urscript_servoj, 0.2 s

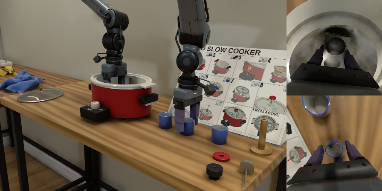R joints 69 64 -122 88 -39 -8 20, 352 -461 33, 0 0 -100, -100 -5 0, 71. L joints 71 -13 -120 72 -61 -11 90, 343 -100 70, 0 0 -100, 100 5 0, 62. Torso joints 697. Base. Camera -361 -991 369, 67 69 -26, 72 -70 0
servoj([1.2004, 1.1202, -2.1290, 1.5429, -0.6738, -0.1365, 0.3533]) # right
rq_move(63) # right
servoj([1.2337, -0.2225, -2.0912, 1.2637, -1.0601, -0.1891, 1.5770]) # left
rq_move(87) # left
set_torso([0.697])
set_base([0.000, 0.000, 0.0000])

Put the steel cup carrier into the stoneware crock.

servoj([1.2025, 1.1224, -2.1283, 1.5461, -0.6760, -0.1379, 0.3533]) # right
servoj([1.1804, -0.2162, -2.0746, 1.2142, -1.0555, -0.2240, 1.5219]) # left
rq_move(120) # left
